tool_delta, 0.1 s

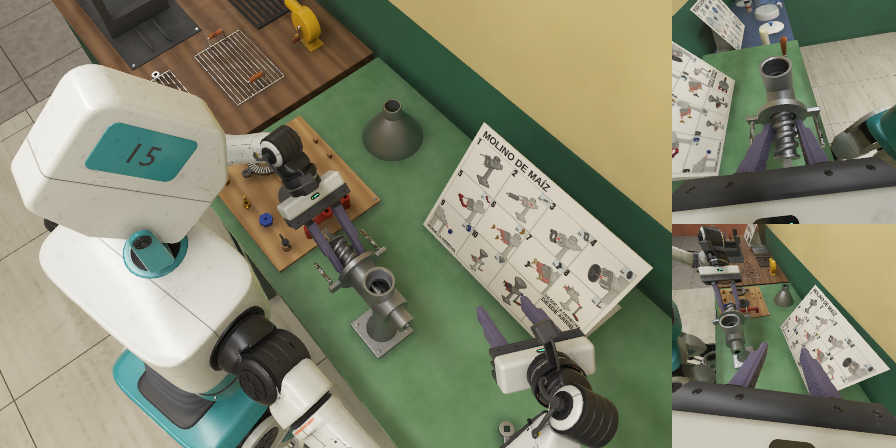R 184 940 343, -16 64 75, 98 0 21, 60. L -69 1094 516, 43 71 -56, -80 0 -61, 43. Base. Camera 2096, -8 88 48, 100 9 0

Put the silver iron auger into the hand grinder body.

R500500500 L504500501500501500490 B500500500
